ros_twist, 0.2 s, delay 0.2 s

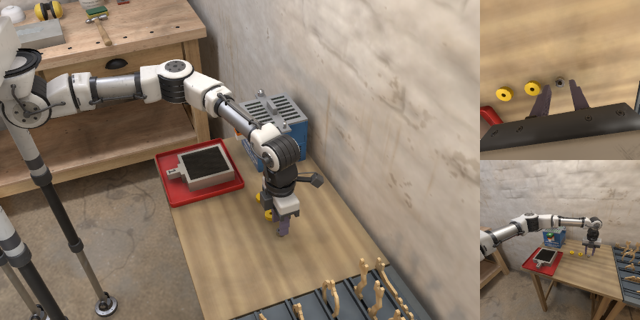R 804 -271 39, 0 0 -100, 20 -98 0, 36. Base. Camera 653 -978 865, 7 76 -65, 99 -14 -6

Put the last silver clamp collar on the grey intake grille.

twist: {linear: {x: -0.004, y: -0.004, z: -0.051}, angular: {x: 0.00, y: 0.00, z: 0.00}}
gripper: {position: 0.036}
cmd_vel: {linear: {x: 0.000, y: 0.000}, angular: {z: 0.00}}
